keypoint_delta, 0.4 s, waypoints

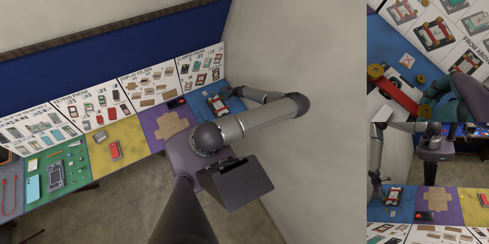R 321 876 569, -1 100 3, -51 -3 86, 17, tips 16 30 124, 24 62 125, 6 63 124, -10 40 62, -21 40 56. Base. Camera 932, 0 93 36, 100 0 0

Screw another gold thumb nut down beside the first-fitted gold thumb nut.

R499499499484499511529500489t501528489i498486495m499488495r500501495l500501497 B500500500
